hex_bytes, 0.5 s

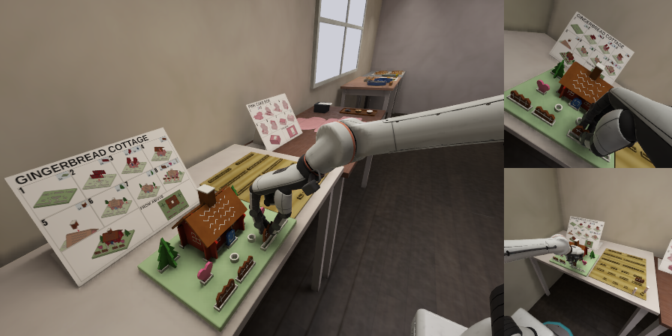R 24 415 465, -8 100 -3, -84 -5 54, 2, tips 21 55 176, 34 77 178, 9 78 177, -14 61 79, -31 60 72. Base. Camera 482, -2 46 89, 100 5 0

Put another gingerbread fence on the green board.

7F77FF85981180F849FFF800800800800800800800800800800800800800800800800800800
